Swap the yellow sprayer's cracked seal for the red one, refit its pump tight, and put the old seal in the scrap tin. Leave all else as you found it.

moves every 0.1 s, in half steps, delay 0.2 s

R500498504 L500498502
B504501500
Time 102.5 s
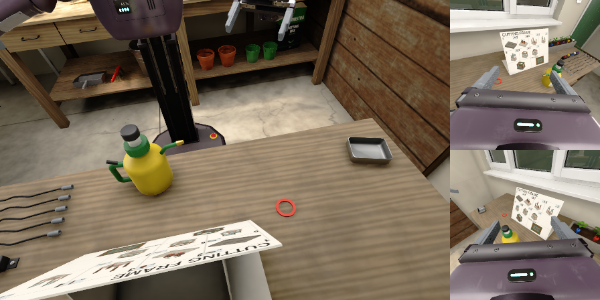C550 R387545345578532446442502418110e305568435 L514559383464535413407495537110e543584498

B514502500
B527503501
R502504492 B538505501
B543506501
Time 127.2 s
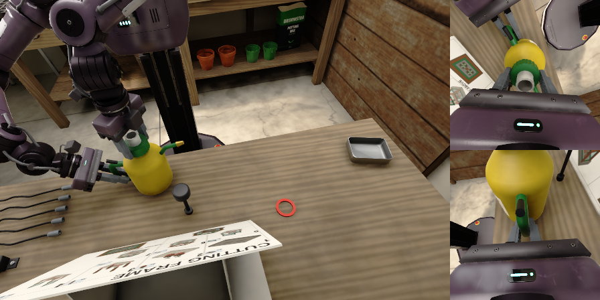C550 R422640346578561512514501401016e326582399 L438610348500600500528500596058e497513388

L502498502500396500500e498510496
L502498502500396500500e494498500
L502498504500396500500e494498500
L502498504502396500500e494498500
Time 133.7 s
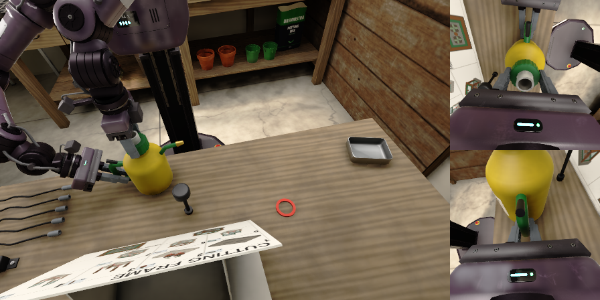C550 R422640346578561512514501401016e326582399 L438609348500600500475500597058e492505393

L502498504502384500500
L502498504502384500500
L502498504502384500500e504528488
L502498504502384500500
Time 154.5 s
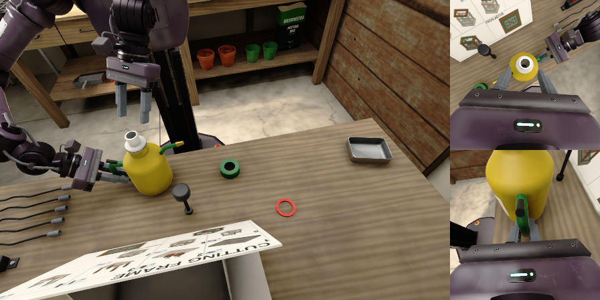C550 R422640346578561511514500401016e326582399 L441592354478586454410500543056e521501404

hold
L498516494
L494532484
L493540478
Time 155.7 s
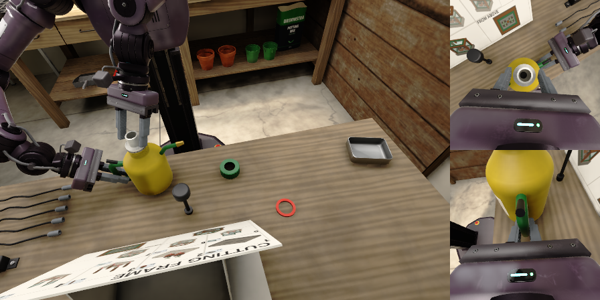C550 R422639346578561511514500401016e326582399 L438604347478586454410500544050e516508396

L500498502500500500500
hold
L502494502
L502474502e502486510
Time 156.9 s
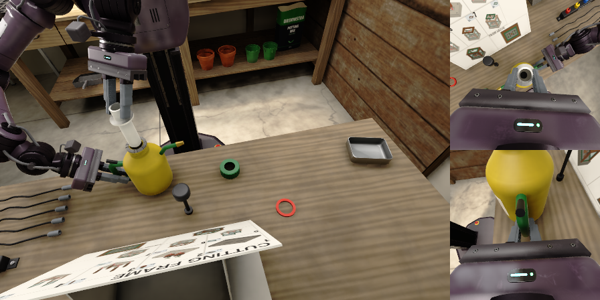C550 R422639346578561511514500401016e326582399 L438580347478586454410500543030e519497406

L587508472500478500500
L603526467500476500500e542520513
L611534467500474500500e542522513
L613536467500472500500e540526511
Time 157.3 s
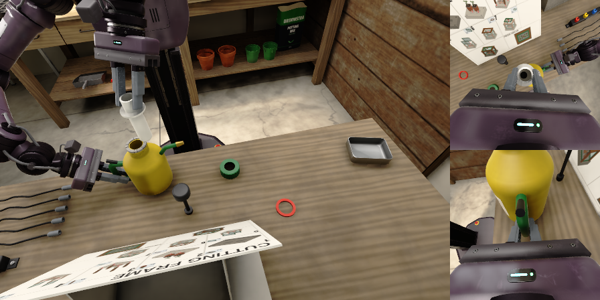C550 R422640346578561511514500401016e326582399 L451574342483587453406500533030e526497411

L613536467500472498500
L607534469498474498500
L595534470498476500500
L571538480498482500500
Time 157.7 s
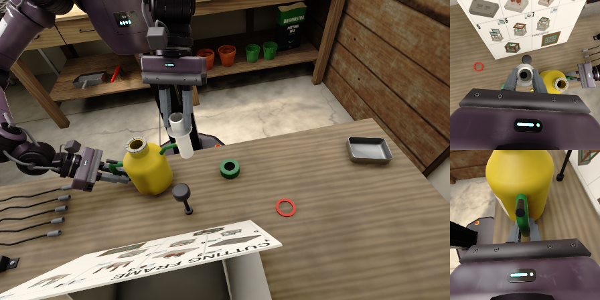C550 R422639346578561511514500401016e326582399 L475582334494587451401500513030e536502414

L544542487498488500500
L524550495e510534484
L510554500e510540482
L502554502
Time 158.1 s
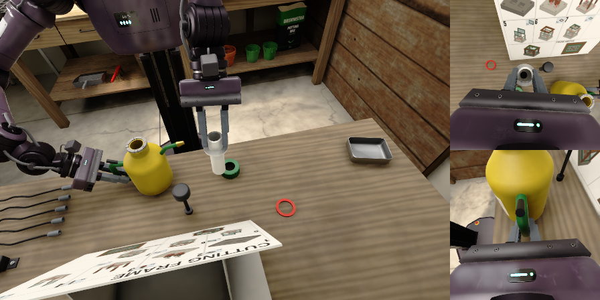C550 R422639346578561511514500401016e326582399 L491591329500586450400500499030e541508415

L500554502
L498556504
L500556504
L500556502
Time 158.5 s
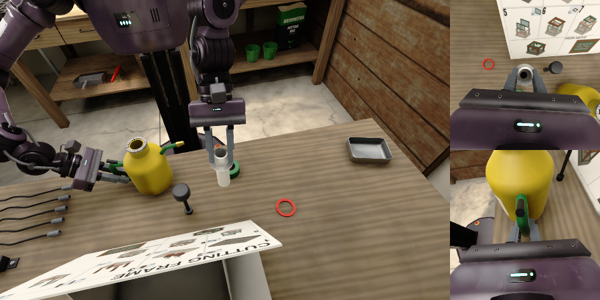C550 R422639346578561511514500401016e326582399 L493604328501586450400500498030e543516411

L500554502e502544482
L500546504e504542486
L502536504
L502526502
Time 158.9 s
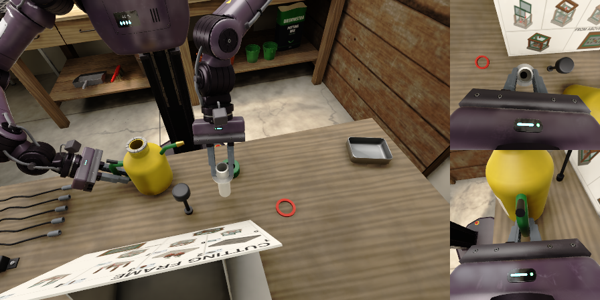C550 R422639346578561511514500401016e326582399 L492617328501586450400500498030e543523408

L500518502
hold
hold
L500502504500500500500
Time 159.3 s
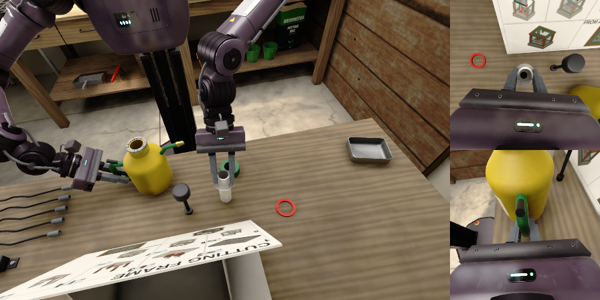C550 R422639346578561511514500401016e326582399 L493623328501586449400500498030e543527406

hold
hold
L500498502500500500500
hold
hold
hold
L500498502500500500522
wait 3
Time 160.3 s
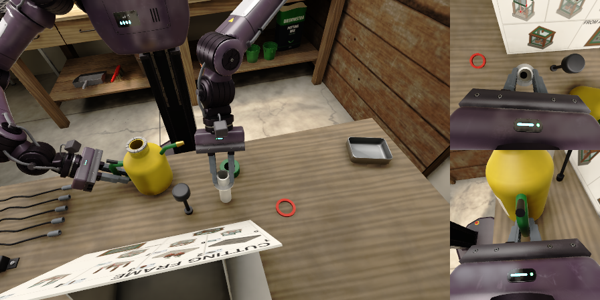C550 R422639346578561511514500401016e326582399 L493623328501586449400500498030e543527406

hold
hold
hold
L502484504
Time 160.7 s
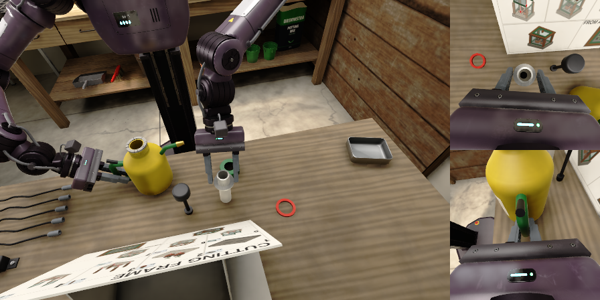C550 R422639346578561511514500401016e326582399 L492623328501586449400500498052e543527406

L502464504
L494442506500502502500
L482428512500504500520
L457430525502510500500
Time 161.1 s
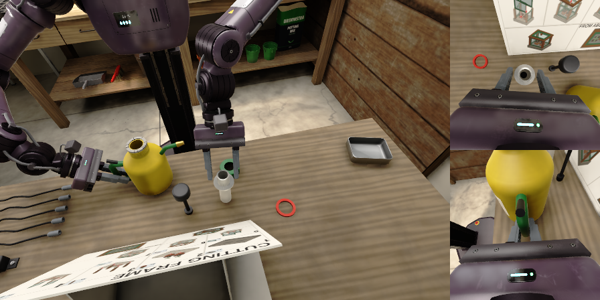C550 R422640346578561511514500401016e326582399 L492618329501586449400500498052e543526407

L431444536502518500500
L415458544502524498500e472468487
L405466550502526500500e466468483
L401468554502526500500
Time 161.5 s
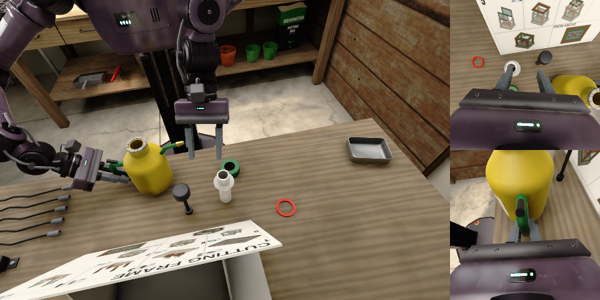C550 R422639346578561511514500401016e326582399 L481604335496587450400500509055e543519409

L403468554502526500500
L405470552500526500500
L409472548498524502500
L419482540500520502500
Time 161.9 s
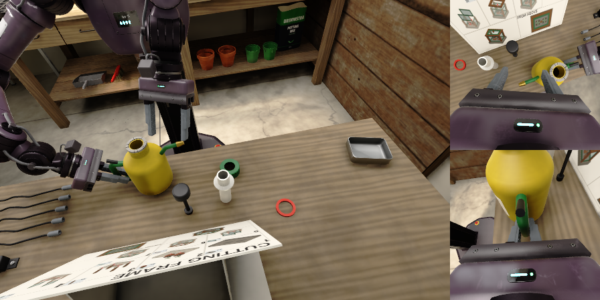C550 R422639346578561511514500401016e326582399 L459597346486587453404500528072e535513405

L433496526500518502500e461490479
L456510511500512502500e468498481
L478516499e480510482
L492514496498502500500
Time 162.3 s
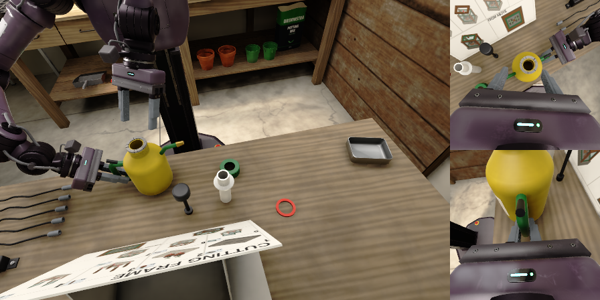C550 R422639346578561511514500401016e326582399 L442595353479587455409500542072e526509400

hold
L502500502500500500500
hold
hold
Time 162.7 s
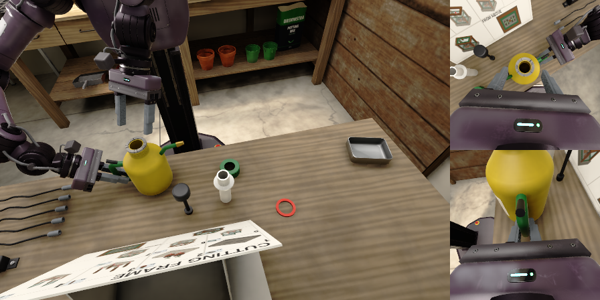C550 R422640346578561511514500401016e326582399 L440597352478587455410500544072e523510398

L498510498
L496524490
L492534484
L490536482
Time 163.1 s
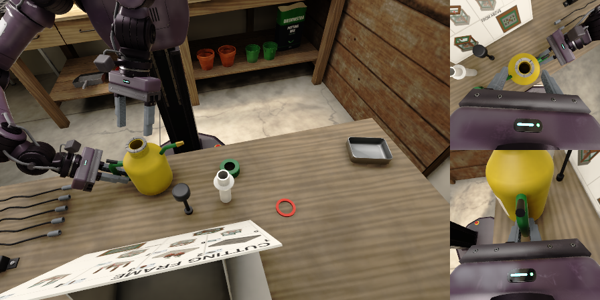C550 R422639346578561511514500401016e326582399 L440599351479587455410500544072e522511397

L494530486
L496520494
L500508498
hold
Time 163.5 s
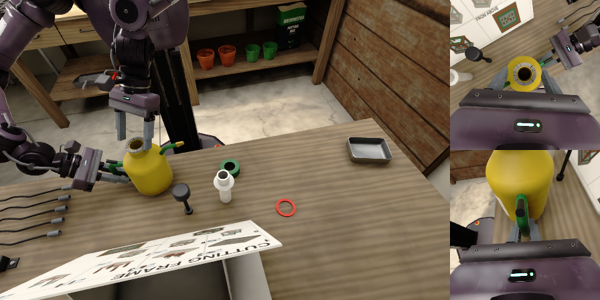C550 R422640346578561511514500401016e326582399 L438606347479587455410500543072e519515393

hold
L502498502500500500460
L502500502500500500460
L500500502500500500460
hold
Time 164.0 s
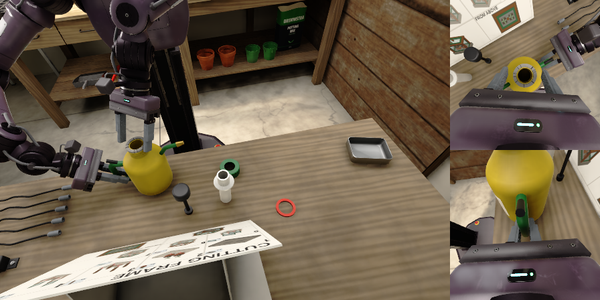C550 R422639346578561511514500401016e326582399 L438607347479587455410500543072e519516393

L502498504500500500460
L502498504500500502490
L502498504500500502490
L502494502500500500490
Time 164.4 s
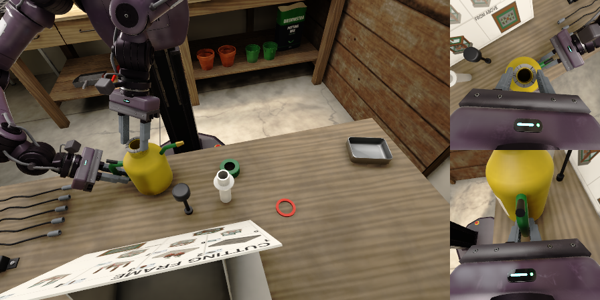C550 R422639346578561511514500401016e326582399 L437607347479587455410500543050e519516393

L502488502
L500484502
L502482502
L502480502
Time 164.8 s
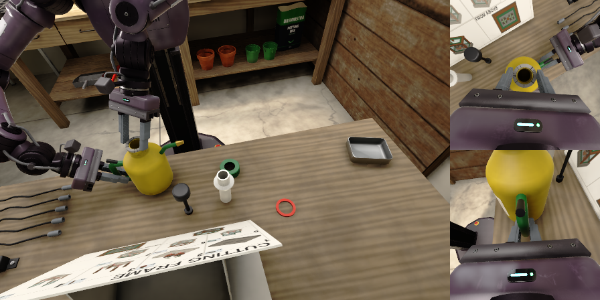C550 R422639346579561511514499401016e326582399 L438606347479587455410500544050e519516393

L502482504
L502486504
L502486502
L502482502
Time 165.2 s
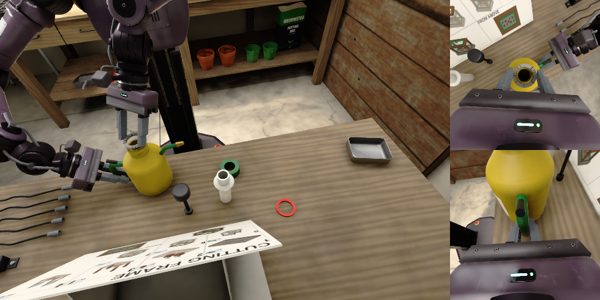C550 R422640346578561511514500401016e326582399 L438603347478587455410500543050e520514394

L502480504
L502486504
hold
hold
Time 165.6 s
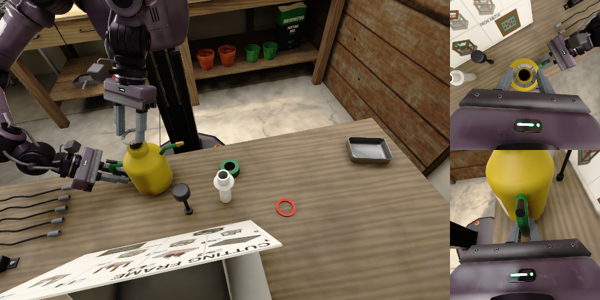C550 R422640346578561511514500401016e326582399 L438599347478587455410500543050e520513395

L524500505500494500500e510496508
L550504509502488500500
L580506512504480500500
L604510515504474498500
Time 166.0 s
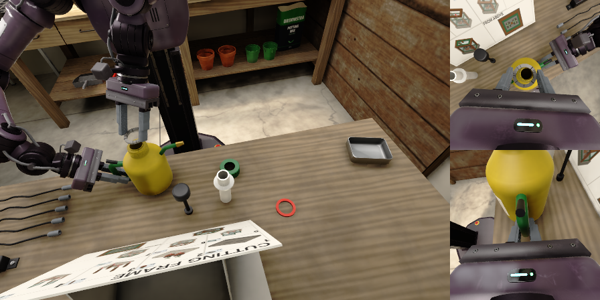C550 R422640346578561511514500401016e326582399 L441599347480587455409500541050e521512396

L616512517504470498500e565508544
L620512517504468498500e567506552
L620510517502468498500e567514556
L620510517500468498500e565520560
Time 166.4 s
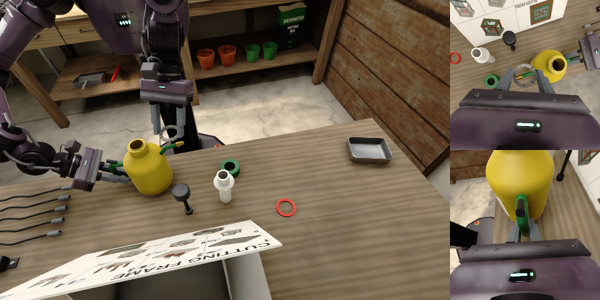C550 R422640346578561511514500401016e326582399 L464602350490588454402499521050e534513404

L622512517500468498500e558522563
L622512517500468498500e552522565
L620510517500468498500
L618510517498468498500
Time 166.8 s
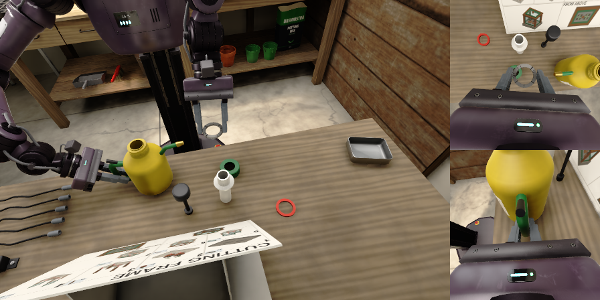C550 R422640346578561511514500401016e326582399 L491605353501589454400500497050e549517418

L616510517496470498500
L612510515494472498500e536556571
L592518512496476500500e525548555
L568528510498482500500
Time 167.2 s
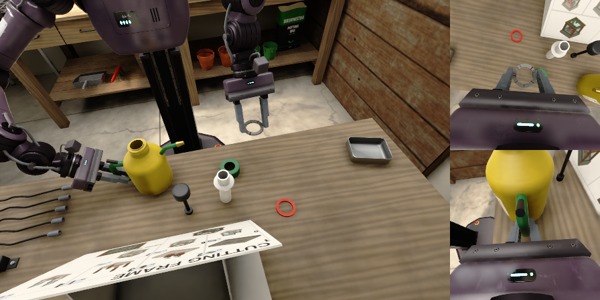C550 R422639346578561511514500401016e326582399 L517607356513588454404500474050e559525435

L540538505498488498500
L518548504e504526504
L504552502
L500554502
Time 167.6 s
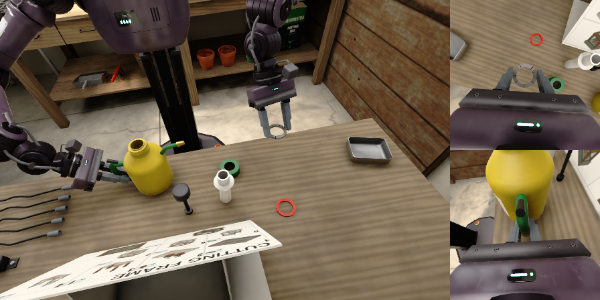C550 R422639346578561511514500401016e326582399 L530615358519587454407500462050e563533444

L498554502498500500500e500522488
L498554504e500524490
L498554504
L498554502
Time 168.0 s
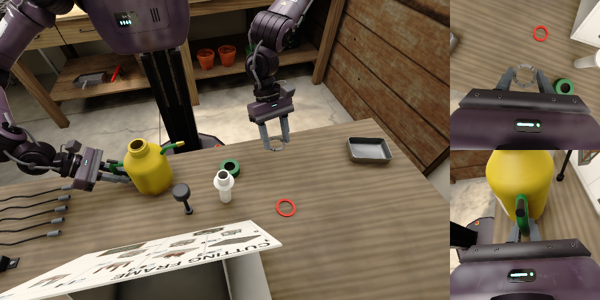C550 R422640346578561511514500401016e326582399 L530627358519587454408500462050e563539443

L500554502e498522486
L500552502e496522486
L500546502e496514482
L500534502e494512486
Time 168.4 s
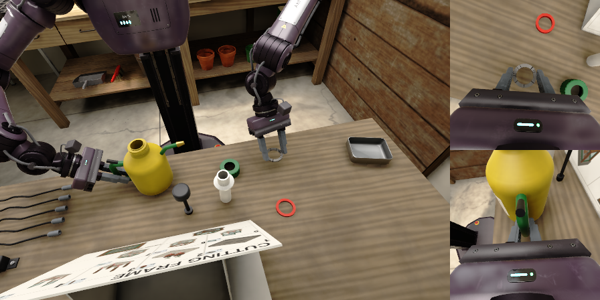C550 R422639346578561511514500401016e326582399 L530640358519587454408500462050e563543440

L498524502
L498514502
L498506502
L500502502
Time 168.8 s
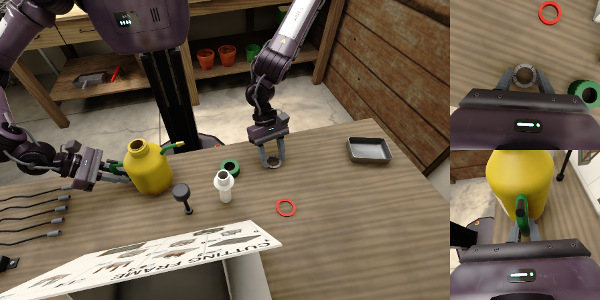C550 R422639346578561511514500401016e326582399 L530647358519587454408500462050e563546438

hold
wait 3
R498498500
hold
hold
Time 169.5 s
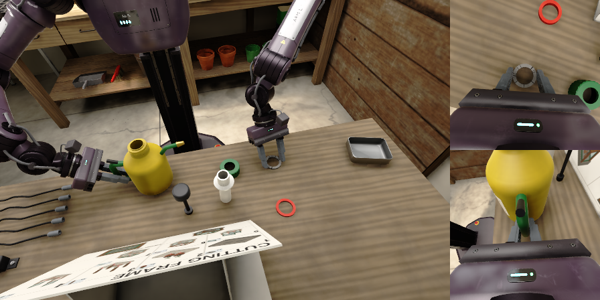C550 R422639346578561511514500401016e326582399 L530647358519586453408500462050e562546438

hold
L500498502
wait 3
L500498502500500500518
hold
hold
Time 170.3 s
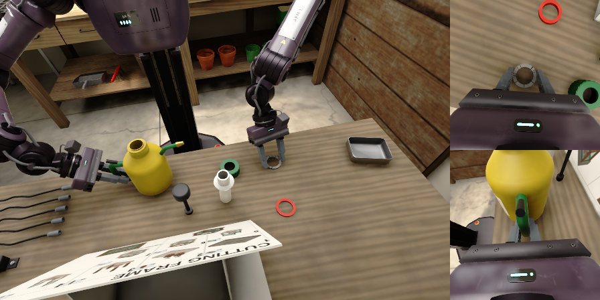C550 R422639346578562511514500401016e326582399 L530647358519587454408500462050e563546438

hold
hold
hold
L498492500
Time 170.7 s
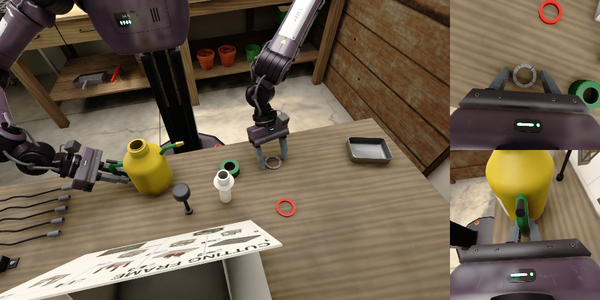C550 R422639346578562511514500401016e326582399 L530647358519587454408500462068e563546438

L498476494
L501460480500502500500
L501452452500504500500
L502450424500506500504
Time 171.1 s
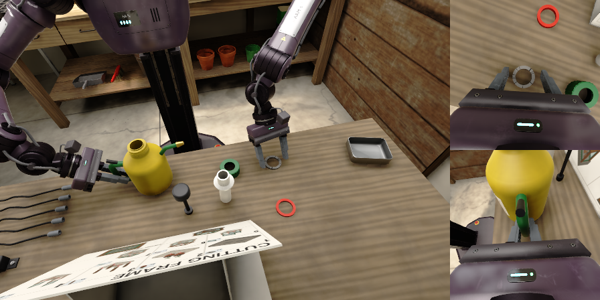C550 R422639346578562511514500401016e326582399 L530644356519587454407500462068e563546438

L500458406500508500500
L502470404500508500500e474484427
L504486414500506500500
L504500434500504500500
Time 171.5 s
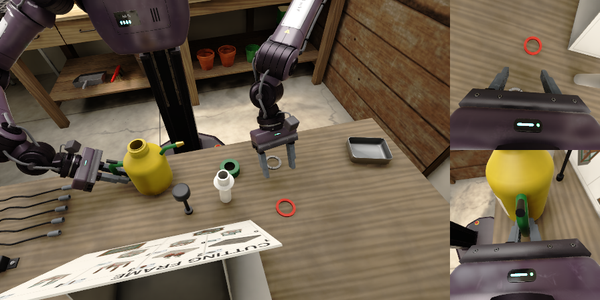C550 R422640346578561511514500401016e326582399 L530634339516587453406500467068e560543430

L503512462
L504514482
L502508494
hold
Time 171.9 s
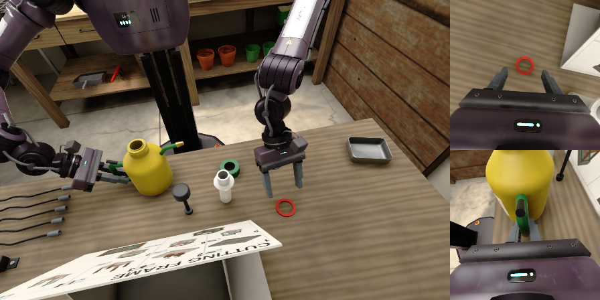C550 R422640346578561511514500401016e326582399 L531635326515587453405500469072e555542419

hold
hold
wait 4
L502516496
L504532486
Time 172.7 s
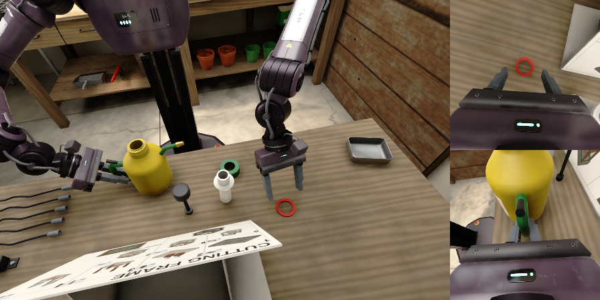C550 R422639346578561511514500401016e326582399 L531636325515587453405500469072e554542418

L506542482
L506540482
L504530486
L502518492
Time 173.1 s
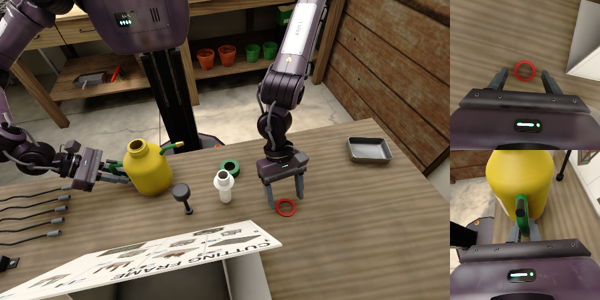C550 R422640346578561511514500401016e326582399 L533644322515587453405500469072e552545415

L502508498
hold
hold
hold
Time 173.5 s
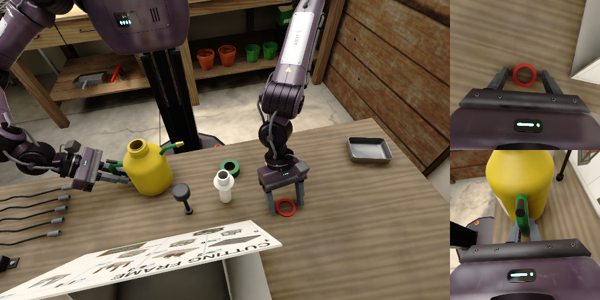C550 R422639346578562511514500401016e326582399 L533647320515587453405500469072e550548412

L500500502500502500460
L500500502500502500460
L500500502498500500460
L500500502498500500460
L498500502500500500460
L500500500500500500490
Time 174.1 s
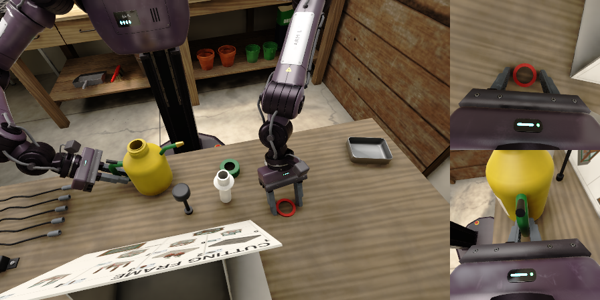C550 R422639346578561511514500401016e326582399 L533647320515587452405500470055e551548412

L500490500500500500490
L500470502500500500490
L500442502
L500420502e506462508
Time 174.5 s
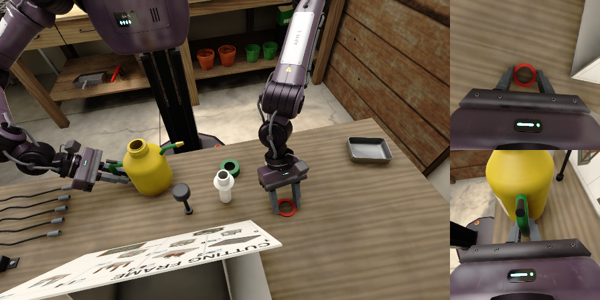C550 R422640346578561511514500401016e326582399 L533647320515587452405500470050e551548412

L500408502
L500406502
L488410506502502500500
L472416509502506500500
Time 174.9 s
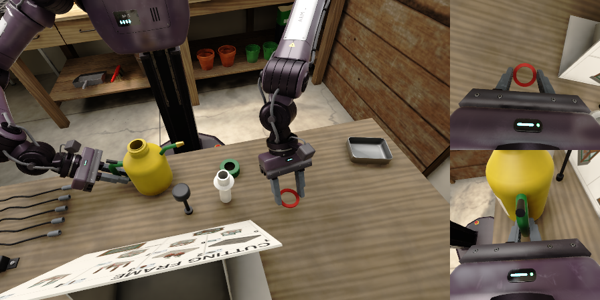C550 R422639346578562511514500401016e326581399 L533631320515586452405500470050e553540416

L446432517502512500500
L417452524504518500500
L399470529504522500500e484480482
L391480531504524500500e481484476
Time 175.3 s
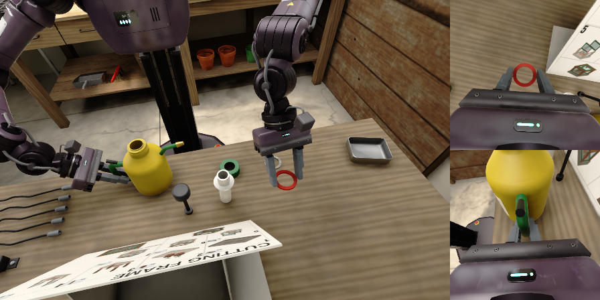C550 R422639346578561511514500401016e326581399 L527613322513587452403500475050e554534418

L389484533502526502500e479486473
L389484533502526502500
L389484535502526502500
L387482533500526500500
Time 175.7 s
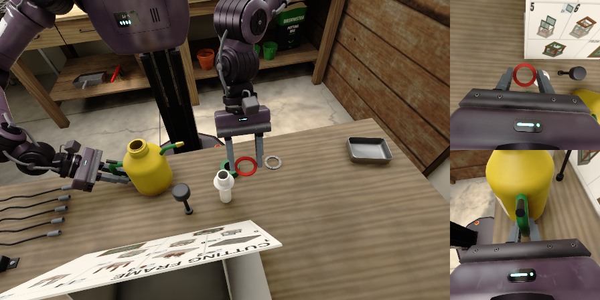C550 R422640346578561511514500401016e326582399 L503608328504588453400500493050e550530414

L389484533500526500500
L389482533500526502500e459486461
L389482533498526502500e453482461
L389482533498524502500
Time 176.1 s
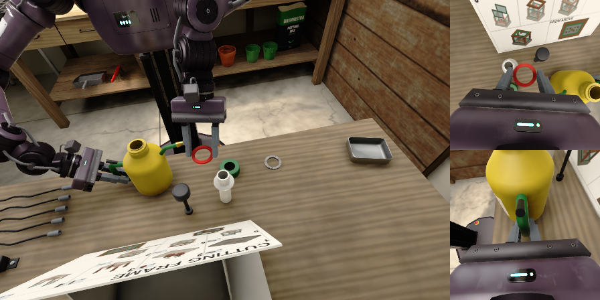C550 R422639346578561511514500401016e326582399 L478604335494588453401500513050e544527407

L393484533498524502500
L399484531498524502500
L415492528496520502500
L433506522496516502500
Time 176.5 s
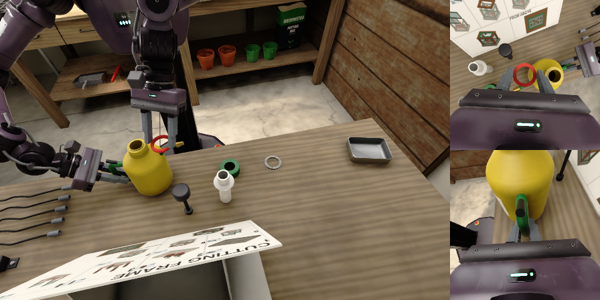C550 R422640346578561511514500401016e326582399 L454601342485588454405500531050e532524398

L458518515498510502500
L482524508500504500500
L496520504500502500500
hold
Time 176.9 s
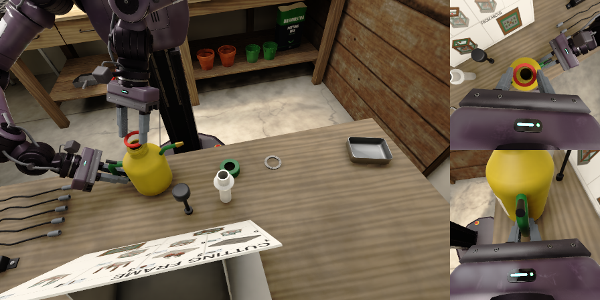C550 R421640346578561511514500401016e326582399 L438602347479587455410500543050e524524392

L502500502
hold
hold
L502500502
L502502500e498496500
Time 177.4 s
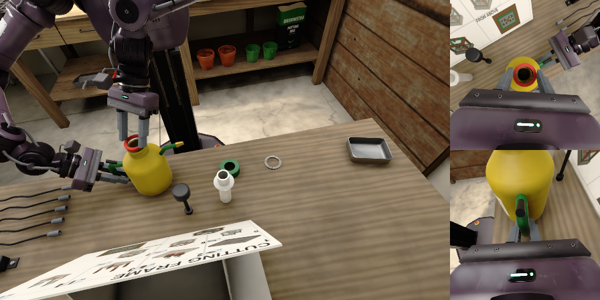C550 R421639346578561511514500401016e326582399 L437605347478587455410500544050e523526391

L502502500
L502502502
L502504504
L502504504
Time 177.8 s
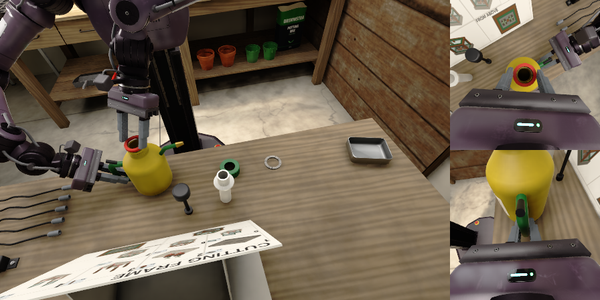C550 R421640346578561511514500401016e326582399 L437605347478587455410500544050e523525391

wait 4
L502500502
hold
hold
L502496502
L502492502
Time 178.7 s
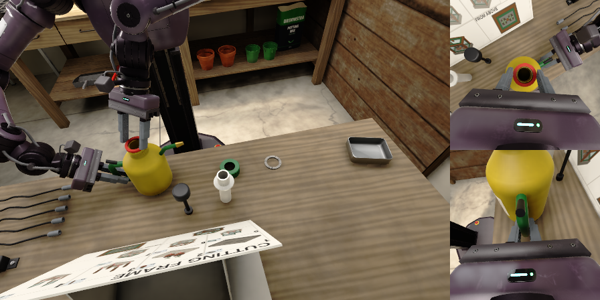C550 R421640346578561511514500401016e326582399 L437606347478587455410500544050e523526391

L502494502
hold
R500500504 L502500502
L502502502
